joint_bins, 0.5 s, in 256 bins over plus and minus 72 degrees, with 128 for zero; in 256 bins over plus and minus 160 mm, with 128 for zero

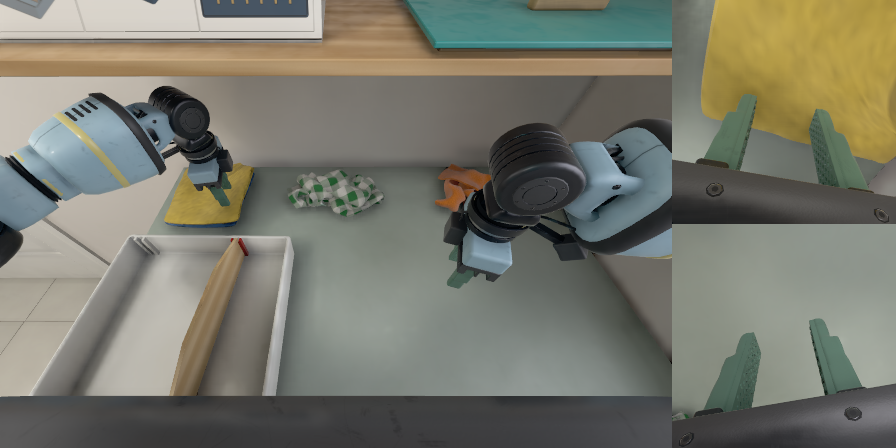R joints 110 50 -82 128 87 -96 6, 400 -200 900, 0 -1 -100, -95 32 0, 40. L joints 107 36 -80 74 77 -86 -44, 630 265 845, 8 0 -100, 98 17 8, 43. Torso joints 383. Base. Head 0 52. Camera 198 0 1278, 61 0 -79, 0 -100 0

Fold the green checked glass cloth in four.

128 128 128 128 128 128 128 93 131 96 125 95 126 131 139 92 128 128 128 128 128 128
